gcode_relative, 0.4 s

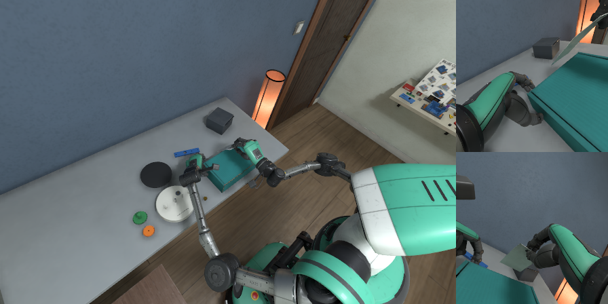R 600 1 187, 82 -2 -57, 57 -4 82, 0, tips 15 42 123, 23 51 125, 6 52 125, -10 43 56, -22 42 51. L 664 110 49, -4 -47 -88, -90 40 -18, 61, tips 15 -9 124, 23 -85 126, 7 -85 125, -10 -41 66, -22 -39 60. Base. Camera 247 514 904, 38 -50 -78, -66 -73 15

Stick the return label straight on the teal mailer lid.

T1 G91 G1 X-1.2 Y0.3 Z-9.6
T2 G91 G1 X-1.4 Y5.3 Z12.2 A0.0 B0.0 C0.0 S48.7
T2 M100 (thumb) 0.0 -8.8 0.0
T2 M100 (index) 0.0 7.7 0.0
T2 M100 (middle) 0.0 8.7 0.0
